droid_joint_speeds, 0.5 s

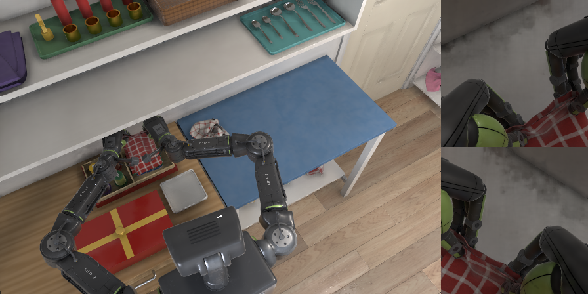R joints 97 25 -100 88 18 -54 97, 690 -36 1051, 62 17 -76, 78 0 63, 0, tips 15 33 125, 21 48 125, 4 48 126, -12 47 122, -28 88 109. L joints 101 30 -107 79 26 -18 87, 706 44 1052, 51 -39 -77, -73 27 -63, 0, tips 15 -36 126, 22 -50 125, 4 -50 127, -12 -47 122, -28 -49 109. Torso joints 373. Base. Camera -201 68 2206, 49 -23 -84, -48 -88 -4

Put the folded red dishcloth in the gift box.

[-0.06, -0.06, 0.00, -0.33, 0.11, 0.37, -0.15, 1.00, 0.000, 0.000, 0.000, 0.000, 0.000, 0.000, 0.000, 0.000, 0.000, 0.000, 0.000, 0.000, 0.000, 0.000, 0.000, -0.02, -0.17, -0.08, -0.26, 0.13, -0.01, -0.02, 1.00, 0.000, 0.000, 0.000, 0.000, 0.000, 0.000, 0.000, 0.000, 0.000, 0.000, 0.000, 0.000, 0.000, 0.000, 0.000, 0.000, 0.000, 0.000, 0.000]
